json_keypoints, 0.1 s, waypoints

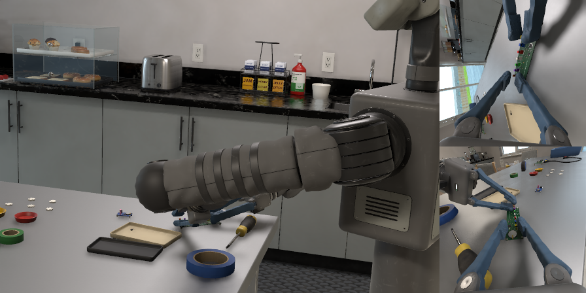R 596 -124 25, 47 82 -32, 87 -50 0, 24. L 643 -39 28, 71 -42 -56, -48 29 -83, 10. Camera -397 1285 615, 56 -80 -22, -81 -58 5
{"right": {"points": [538.8, -222.1, 63.3, 576.7, -112.7, 24.8, 614.7, -134.7, 24.9]}, "left": {"points": [557.8, 11.2, 95.5, 635.8, -35.1, 15.5, 650.3, -43.7, 40.3]}}

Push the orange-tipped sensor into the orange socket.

{"right": {"points": [538.6, -221.7, 58.0, 576.3, -113.1, 17.2, 614.3, -135.2, 17.2]}, "left": {"points": [570.5, 3.8, 117.6, 632.2, -33.1, 20.3, 650.9, -44.1, 40.9]}}
